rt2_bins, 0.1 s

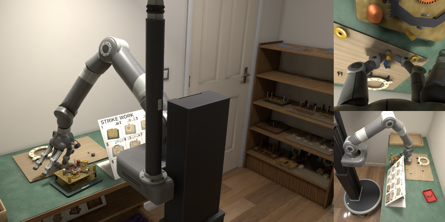R 624 203 48, 15 12 -98, -35 93 6, 24, tips 0 -25 176, 30 125 157, 0 22 178, -30 125 157. Base. Camera -746 699 842, 71 -61 -35, -65 -76 3

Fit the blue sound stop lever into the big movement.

0 128 128 128 128 128 128 232 128 130 128 128 128 128 128 125 128 128 128 128 128 128 128
